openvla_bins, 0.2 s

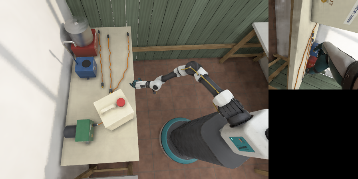R 7 -74 1231, -48 -52 71, -84 50 -21, 54, tips 15 0 125, 15 94 126, 7 44 74, -10 40 66, -21 39 59. Base. Camera 2021, 2 -36 -93

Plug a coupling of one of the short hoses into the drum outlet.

128 128 128 128 128 128 143 128 128 128 128 128 128 128 128 128 128 128 128 128 128 128 122 112 129
